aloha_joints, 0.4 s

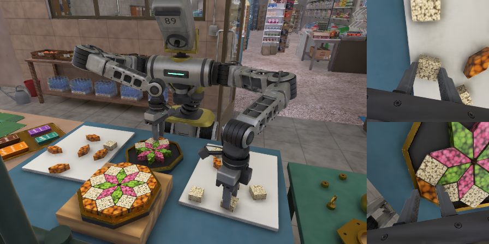R joints 109 15 -109 122 -81 69 24, 290 -12 50, 0 0 -100, 98 -20 0, 31. L joints 100 46 -110 72 -79 80 -81, 536 321 43, 0 0 -100, -96 26 0, 38. Torso joints 366. Base. Camera 1028 348 518, -85 -29 -44, -32 95 0
[1.740, 0.795, -1.921, 1.263, -1.387, 1.388, -1.405, 0.34, 1.899, 0.260, -1.895, 2.131, -1.417, 1.210, 0.426, 0.28, 0.366, 0.000, 0.000, 0.000]

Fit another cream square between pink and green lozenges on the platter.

[1.774, 0.800, -1.909, 1.272, -1.379, 1.431, -1.401, 0.32, 1.924, 0.283, -1.863, 2.135, -1.375, 1.238, 0.387, 0.39, 0.366, 0.000, 0.000, 0.000]
